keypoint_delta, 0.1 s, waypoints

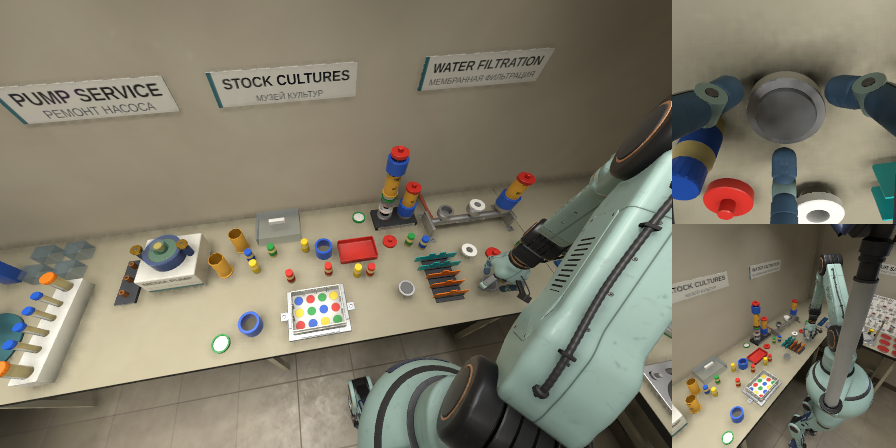R 484 738 304, 0 100 0, -84 0 55, 56, tips 0 -36 147, 32 18 146, -31 18 147. Base. Head -9 54. Camera 770, 0 81 58, 100 0 0

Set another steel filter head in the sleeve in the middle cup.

R499504499482500514522500490t500504500i491495501m504497500 B500500500
